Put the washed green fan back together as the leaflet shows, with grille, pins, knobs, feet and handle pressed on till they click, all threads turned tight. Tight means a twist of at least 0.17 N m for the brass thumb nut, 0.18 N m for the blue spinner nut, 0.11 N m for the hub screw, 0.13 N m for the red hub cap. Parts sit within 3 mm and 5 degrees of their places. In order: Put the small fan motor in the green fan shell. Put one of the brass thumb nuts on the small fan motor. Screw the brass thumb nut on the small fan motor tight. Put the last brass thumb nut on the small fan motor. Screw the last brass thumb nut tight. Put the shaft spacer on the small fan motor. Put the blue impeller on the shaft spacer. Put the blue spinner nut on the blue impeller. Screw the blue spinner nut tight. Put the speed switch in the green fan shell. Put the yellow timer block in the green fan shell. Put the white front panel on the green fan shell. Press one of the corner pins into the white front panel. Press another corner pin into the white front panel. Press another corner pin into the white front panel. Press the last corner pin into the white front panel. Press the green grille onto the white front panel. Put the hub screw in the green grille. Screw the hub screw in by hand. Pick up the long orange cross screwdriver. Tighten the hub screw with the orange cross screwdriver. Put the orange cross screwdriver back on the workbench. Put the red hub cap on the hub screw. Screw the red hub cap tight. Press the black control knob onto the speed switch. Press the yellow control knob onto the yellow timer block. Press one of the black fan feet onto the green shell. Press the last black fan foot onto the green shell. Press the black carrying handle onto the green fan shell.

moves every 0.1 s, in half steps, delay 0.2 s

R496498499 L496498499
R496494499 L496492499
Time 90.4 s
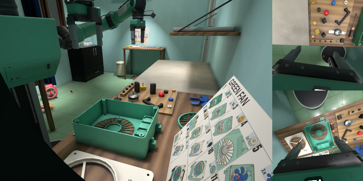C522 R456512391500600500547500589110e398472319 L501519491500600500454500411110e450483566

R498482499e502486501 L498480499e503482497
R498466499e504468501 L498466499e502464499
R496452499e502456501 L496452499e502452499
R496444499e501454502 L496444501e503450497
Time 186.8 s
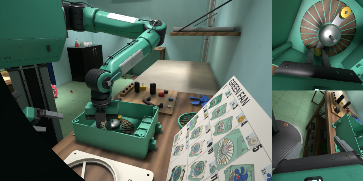C522 R411591384553557563579439489110e304578396 L469593366500600500600500502022e519502435

L498498499498500499511
hold
hold
hold
L498498501500476500500
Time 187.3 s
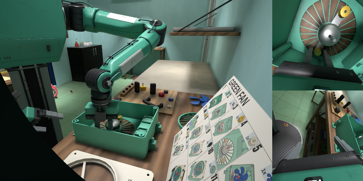C522 R411591384553557563579439489110e304578396 L469593366500600500600500501033e519502435

L498498501500434500500
L498500499500404500500
L500500500500394500500e498518508
L499498502500394500500
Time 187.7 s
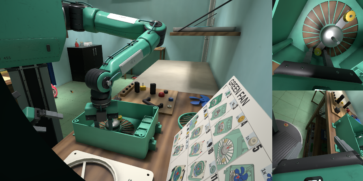C522 R411591384553557563579439489110e303578396 L469593366500600500595500532033e519505437

L499498502500394500500
L498498501500394500500
L500498500500394500500
L498498499500394500500
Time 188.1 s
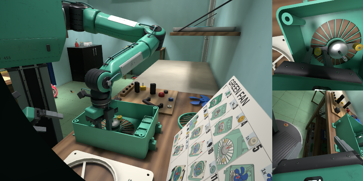C522 R411591384553557563579439489110e303578396 L469593366500600500544500590033e518510439

L498500501500394500500e494524509
L498500501500394500500
L498498499500394500500
L498498499500394500500
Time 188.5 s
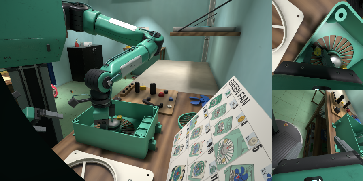C522 R411591384553557563579439489110e303578396 L469593366500600500468500595033e517516442

L498498499500394500500e493526511
L499498502500394500500
L498498501500394500500
L498498501500394500500e491526510
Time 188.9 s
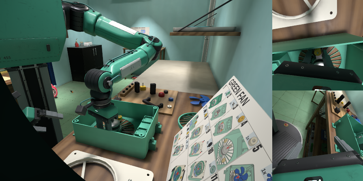C522 R411591384553557563579439489110e303578396 L469593366500600500410500545033e515522444

L498500501500394500500
L498500501500394500500
L498498499500394500500
L500498500498394499500e487526509
